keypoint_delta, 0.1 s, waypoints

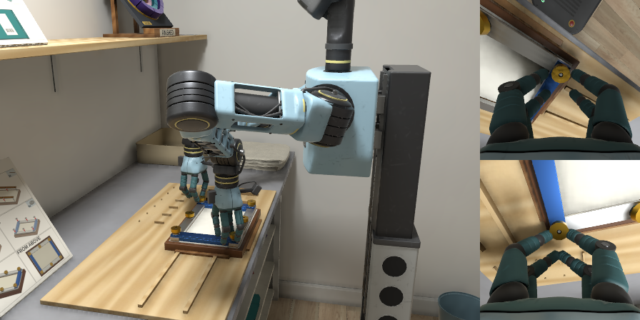R -143 514 1327, -1 100 0, -40 -1 -92, 17, tips 17 -17 130, 19 16 130, -19 3 127, -19 -7 128. L -32 514 1054, 1 100 0, 34 -1 -94, 32, tips 18 24 131, 19 -24 131, -19 -23 131, -19 23 131. Base. Camera 1403, 0 29 96, 100 0 0

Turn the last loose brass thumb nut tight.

R503500498495499486507500513t502519491i498470483m500482488r500519489 L511500489525501529474501471t500500500i500500500m500500500r500499499 B500500500
